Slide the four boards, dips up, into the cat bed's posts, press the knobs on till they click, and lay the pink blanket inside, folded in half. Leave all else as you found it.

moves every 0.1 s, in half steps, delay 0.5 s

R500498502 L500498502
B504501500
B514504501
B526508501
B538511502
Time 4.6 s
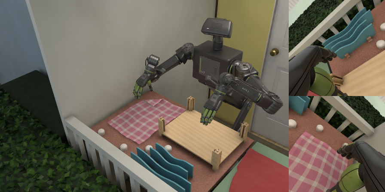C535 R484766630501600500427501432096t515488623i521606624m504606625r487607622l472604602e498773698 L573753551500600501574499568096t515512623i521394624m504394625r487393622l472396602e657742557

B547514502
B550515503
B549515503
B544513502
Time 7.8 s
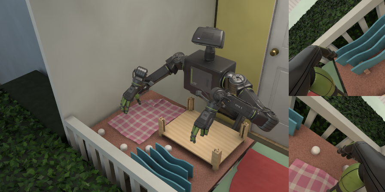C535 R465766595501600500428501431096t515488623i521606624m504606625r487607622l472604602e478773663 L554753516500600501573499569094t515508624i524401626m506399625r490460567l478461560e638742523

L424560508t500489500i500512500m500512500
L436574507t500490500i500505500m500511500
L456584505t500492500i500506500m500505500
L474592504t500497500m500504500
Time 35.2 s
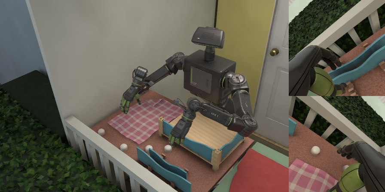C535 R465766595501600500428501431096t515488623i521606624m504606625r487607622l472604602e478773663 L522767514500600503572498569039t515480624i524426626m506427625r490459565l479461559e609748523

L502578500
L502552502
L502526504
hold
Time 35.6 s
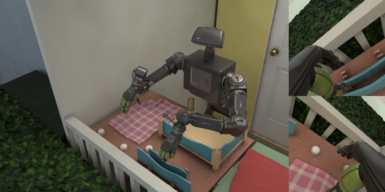C535 R465766595501600500428501431096t515488623i521606624m504606625r487607622l472604602e478773663 L512778503501600502571498571039t515480624i524426626m506427625r490460566l479461559e603750525

hold
hold
hold
L502510500t500495500i499506500m500505500
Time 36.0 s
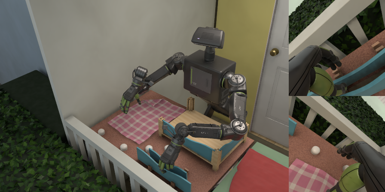C535 R465766595501600500428501431096t515488623i521606624m504606625r487607622l472604602e478773663 L512796501501600501571499571039t515480624i524426626m506427625r490460566l479461559e605759527

L502524500498500500500
L502538500t500495500i500506500m500505500
L500544500t499495500i500506500m500505500
L500542502i500506500m500505500
L500530502t500495500i500506500m500505500
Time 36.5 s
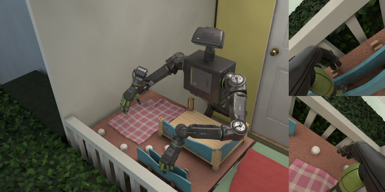C535 R465766595501600500428501431096t515488623i521606624m504606625r487607622l472604602e478773663 L512796502500600501571499571039t515480624i524426626m506427625r490460566l479461559e605759527

L502516502t500495500i500506500m500505500
Lt500495500i500506500m500505500
Lt500495500i500507500m500505500
Lt500495500i500507500m500505500
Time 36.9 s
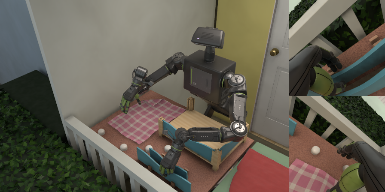C535 R465766595501600500428501431096t515488623i521606624m504606625r487607622l472604602e478773663 L512805501500600500571499571024t515473625i524435626m506434625r490460566l479461559e605763528

Lt500495500i500506499m500505500
Lt500500499i500502499m500505500
Lm500505500
Lt500493498i499505498m500501499
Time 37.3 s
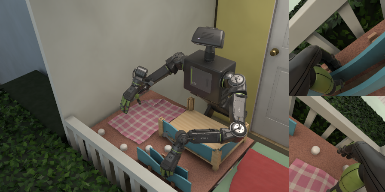C535 R465766595501600500428501431096t515488623i521606624m504606625r487607622l472604602e478773663 L511807501500600499571500571012t515468625i524442626m506440625r490460564l479461559e605764528

Lt501487497i498508498m500503498r500499500l500499498
Lt502482495i497511497m499506496r500499498l501500497
Lt502482494i497511496m499507496r500500497l501499497
Lr499500497l501499498
